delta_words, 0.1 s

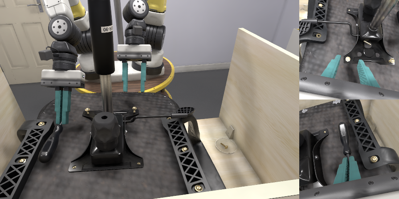R -262 376 456, -4 80 -60, -100 -5 -1, 5. L -60 352 588, -4 83 -56, -100 0 6, 46. Camera 645, -1 56 83, 100 2 0

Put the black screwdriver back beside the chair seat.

R down 1 tipaway 0 close 5 L right 0
